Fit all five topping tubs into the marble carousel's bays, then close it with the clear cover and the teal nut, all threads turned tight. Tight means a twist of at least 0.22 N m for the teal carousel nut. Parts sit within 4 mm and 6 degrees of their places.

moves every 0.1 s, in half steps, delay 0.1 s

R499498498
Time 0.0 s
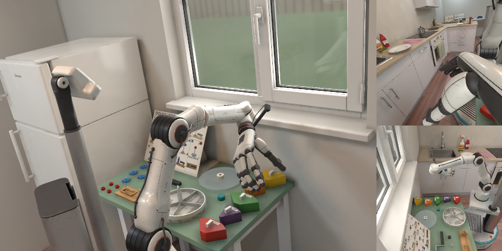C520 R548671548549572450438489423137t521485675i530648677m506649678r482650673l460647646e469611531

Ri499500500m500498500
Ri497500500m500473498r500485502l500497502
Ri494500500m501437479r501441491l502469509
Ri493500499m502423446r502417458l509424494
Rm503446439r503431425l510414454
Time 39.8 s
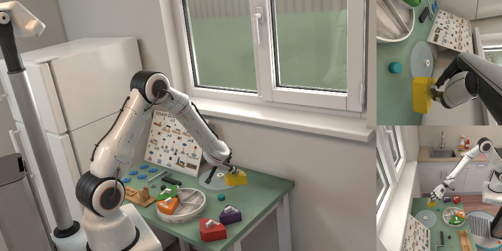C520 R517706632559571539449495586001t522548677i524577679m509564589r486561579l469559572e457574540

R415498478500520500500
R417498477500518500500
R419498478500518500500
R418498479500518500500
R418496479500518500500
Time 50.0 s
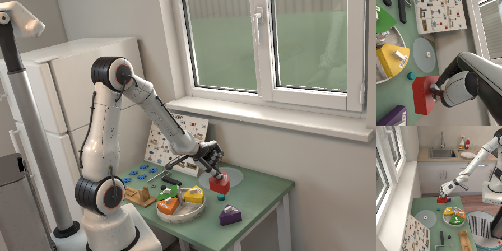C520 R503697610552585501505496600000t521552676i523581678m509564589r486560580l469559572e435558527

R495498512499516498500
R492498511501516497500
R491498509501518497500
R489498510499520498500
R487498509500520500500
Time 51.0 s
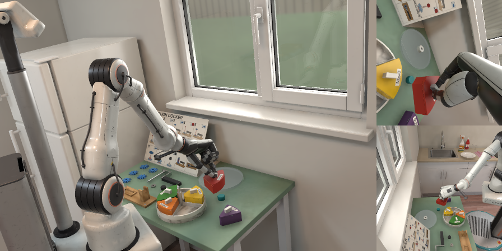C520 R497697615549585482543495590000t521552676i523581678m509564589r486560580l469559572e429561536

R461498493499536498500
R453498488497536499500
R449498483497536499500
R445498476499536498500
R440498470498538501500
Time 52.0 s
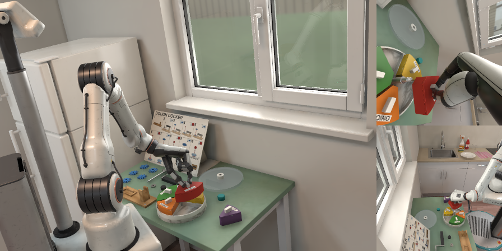C520 R466698602527586456590494544000t521552676i523581678m509564589r486560580l469559572e416564545

R504554498
R504536498
R501516497500500500500
hold
hold
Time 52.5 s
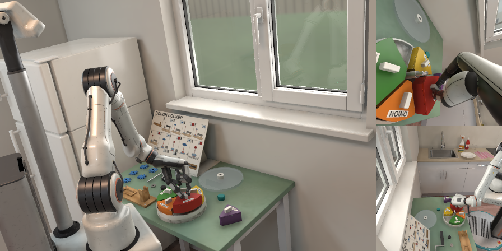C520 R465710601525585454592495540000t521552676i523581678m509564589r486560580l469559572e417570553

hold
R499498498
R496500502
R496502505499502503500
R495502507
R496504506501502502500
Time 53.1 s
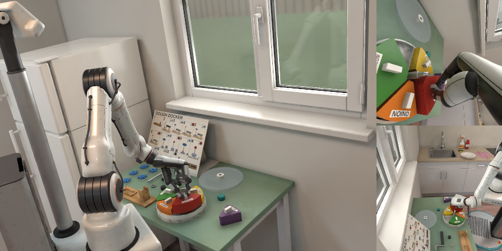C520 R464710602523585453592496539000t521552676i523581678m509564589r486560580l469559572e416570554

R498508501
R499510498
R499510498
R500508500
R500508500
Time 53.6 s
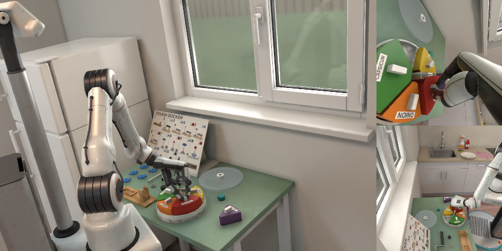C520 R463713602523586454592497539000t521552676i523581678m509564589r486560580l469559572e417572556

R499508498
R501508497
R501508497
R499510498
R499508498
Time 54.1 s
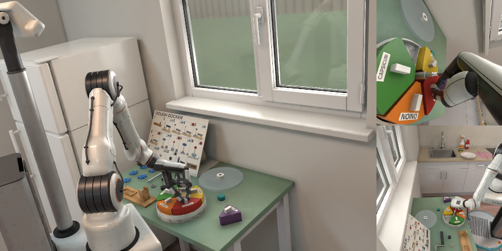C520 R463716602523586454592497539000t521552676i523581678m509564589r486560580l469559572e417574558

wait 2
Rt501513496i502487496r500501500
R499496498t501505499i501495499
Rt500499500i500501500r500499500
R501494497t500499500r500499500
R502488499t500499500i500502500
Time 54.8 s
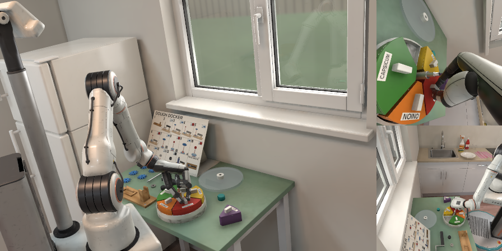C520 R463717602523586454592496539001t521550677i523582678m509564589r486560580l469559572e417574559

R502480499t500498500i500502500
R509470500500494500500t500495500i499505500m500500502r500500501l500499501
R519466502498486501500t500489500i498511500m500499507r500500505l501497504
R531478504498476501500t500487500i498513500m500499505r500499505l501496505
R540492504499468498500t500491500i499510500m500499509r500498509l501498507
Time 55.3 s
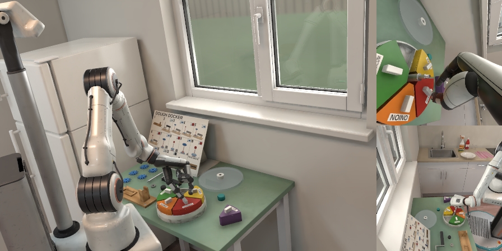C520 R466710603526585455589497546013t521542677i522590678m509563594r486559583l469557575e417570554

R544498502499464498500m500501506
R543500501499464498500m500502505r500499506l501500503
R541500497501464497500m500500503l501500502
R539500493501464497500m500500503r500500503l500500503
R537498493501464497500
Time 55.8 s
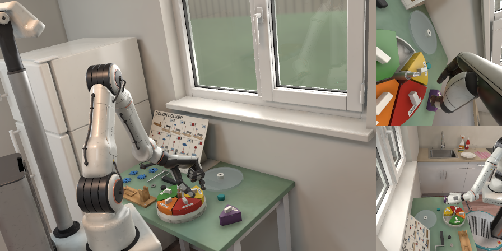C520 R479710605541584464569497573024t521536677i521598678m509563602r486557592l470556582e422567548

R534500492502466499500m499500503l500500502
R531500491502468499500
R529498490502468499500m500499502
R527500486502470499500
R525500487502472499500
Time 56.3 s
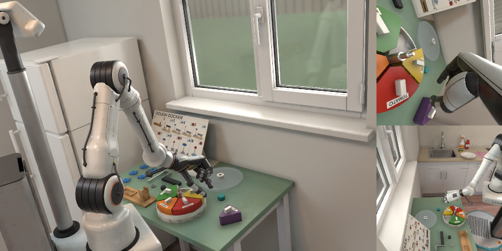C520 R489710604552583479542497591024t521536677i521598678m509562605r486557594l469556584e428563542

R522500486502472499500
R521500485502474499500
R520498483502474499500
R519498484502474499500
R519500484502476499500
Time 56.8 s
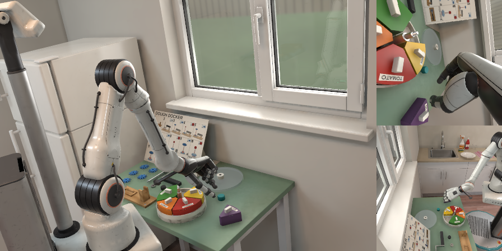C520 R495710601557582493517497598023t521536677i521598678m509562605r486557594l469556584e435562536

R520500481500476500500
R519500479501474502500
R518500478503474501500
R517500476502474499500
R517500476502472499500
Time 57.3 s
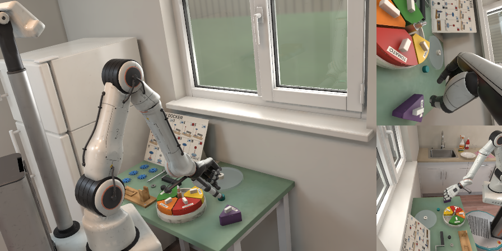C520 R500710597559581507492496600023t521536677i521598678m509562605r486557594l469556584e441562530

R516500474502472499500
R516500474502472499500
R517498471502470499500
R517498467500468500500
R515500463500466500500
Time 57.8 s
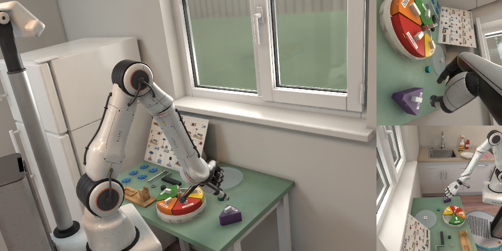C520 R504710591556579525464496593023t521536677i521598678m509562605r486557594l469556584e450562523

R515500463503466501500
R513502464503470501500
R511504469500476500500
R506516481498486501500
R502522495
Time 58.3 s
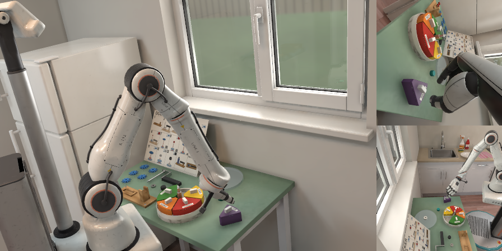C520 R507711582547578540440496580023t521536677i521598678m509562605r486557594l469556584e459565516

R500516500500500500500
hold
hold
hold
R497514499t500503500i500496500
R497530499t500505500i500494500
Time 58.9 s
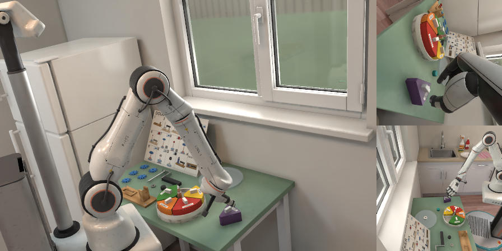C520 R507714582547579540439496579023t521536677i521598678m509562605r486557594l469556584e462568517

R500532500t500505500i500494500
R500526500t500505500i500494500
R499518498t500504500i500494500
R499508498t500504500i500494500
R499502498t500504500i501494500
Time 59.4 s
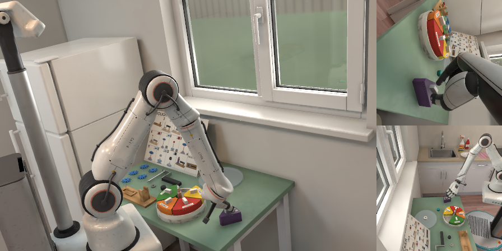C520 R507721583547579540439495579012t521543677i522590678m509562605r486557594l469556584e468573519

Rt500505500i501494500
Rt500505500i501494500
Rt500505500i500494500
Rt500505500i501494500
Rt500502499i500496499
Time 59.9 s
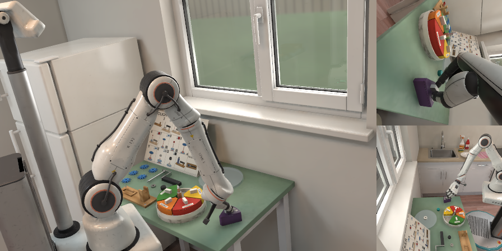C520 R507722583547579540439496579002t521549677i523581679m509562605r486557594l469556584e468573520

Rt501508497i502491496m500500497r500500498l501500498
Rt501515495i502485494m500499495r500500496l501501496
Rt502517495i503484494r500500496
Rm500500495r500500496l501501496
Rm500500495r500500496l501501497
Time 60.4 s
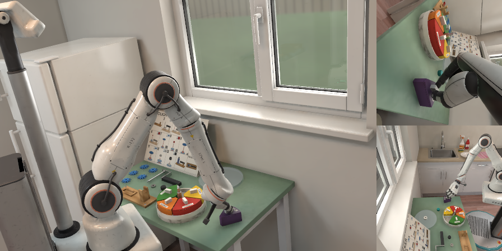C520 R507722583547579540439496579000t521550676i523579678m509561601r486557590l470556581e468573520

Rr500500496l501501497
R497496499500498500500m500500496r500501496l500501497
R493488504500496500500m500500496r499501496l500501497
R487476514500496500500
R476460523500492500500m500501496r499501497l500501497
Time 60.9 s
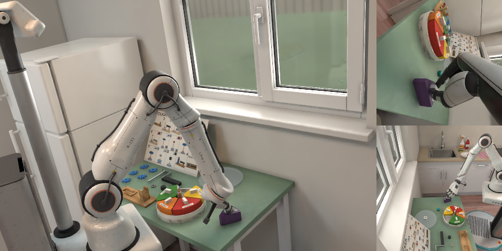C520 R507721583546579541438495578000t522550676i523579678m509562594r486558584l470558576e467572519

R469446532500488500500
R461432542500486500500m500501497r500502498l500501498
R454426550500482500500
R451422554500480500500m500501499r500502498
R450424557501480502500
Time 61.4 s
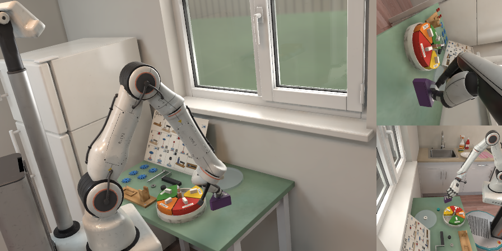C520 R497706594541579545430496571000t522550676i523579678m509563590r486559581l469560573e453563520

R445440564503478501500
R441460568503476501500
R438478572501476502500
R434492577501474502500
R432500577503472501500
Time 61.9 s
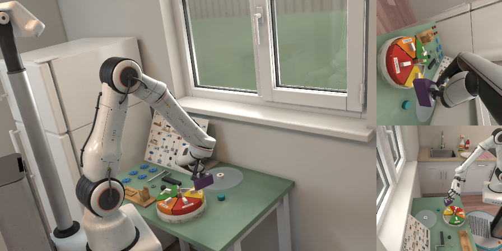C520 R481692612531579552417497555000t522550676i523579678m509564589r486560580l469560572e442559522

R433502575503472501500
R441520566504476503500
R451542554504482503500
R473560530503488501500
R491566509
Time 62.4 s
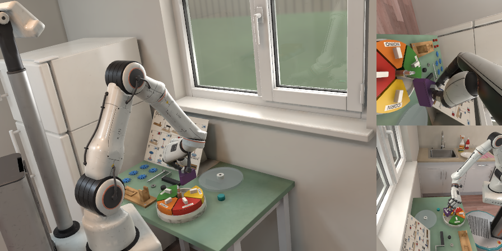C520 R463697632519579558406496535000t522550676i523579678m509564589r486560580l469560572e443565536

R498556496
R500538496
R501516497
hold
hold
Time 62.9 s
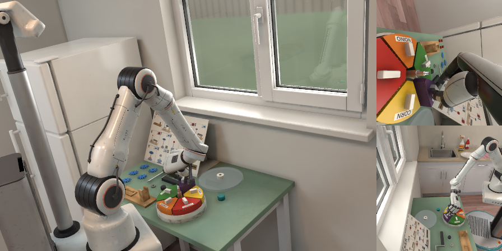C520 R462710634517579559406496533000t522550676i523579678m509564589r486560580l469560572e449572543

hold
R499500494
R497500490501500502500
R498502487
R499504489
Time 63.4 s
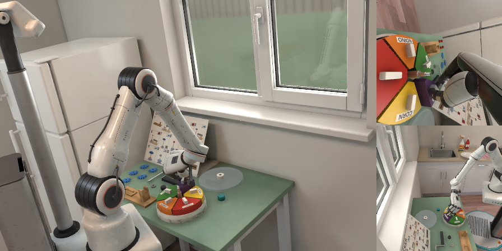C520 R462710633517579559406495533000t522550676i523579678m509564589r486560580l469560572e449572543

R497506490
R498508492
R499508494503500501500
R500508496
R499508498500500500500
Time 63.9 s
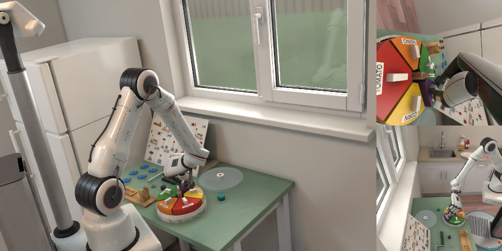C520 R462712631516578560406494533000t522550676i523579678m509564589r486560580l469560572e450573544

R499510498
R498508496
R498508496
R499508498
R499510498
